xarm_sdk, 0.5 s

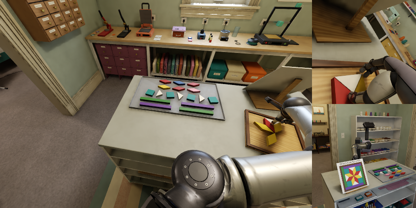R -150 -733 40, 4 -4 -100, -57 -82 1, 44, tips 13 11 104, 20 68 106, 5 67 105, -8 34 55. Base. Head -50 47. Camera 99 -64 555, 44 -52 -73, -77 -64 0
arm.set_servo_cartesian([-150.2, -732.7, 40.2, 179.3, -3.1, -34.6])
arm.set_gripper_position(464)
arm.move_thumb(12.6, 10.9, 104.3)
arm.move_index(19.8, 67.9, 105.6)
arm.move_middle(4.9, 67.2, 104.9)
arm.move_ring(-8.3, 33.8, 54.9)
base.move(0.0, 0.0, 0.0)
head.move(-50.1, 47.0)

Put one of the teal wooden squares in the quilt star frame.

arm.set_servo_cartesian([-115.2, -736.4, 67.0, 180.1, -0.2, -35.1])
arm.set_gripper_position(635)
arm.move_thumb(12.6, 2.6, 104.3)
arm.move_index(19.8, 75.3, 105.4)
arm.move_middle(4.9, 75.9, 105.0)
arm.move_ring(-8.2, 33.8, 55.1)
base.move(0.1, 0.0, 0.0)
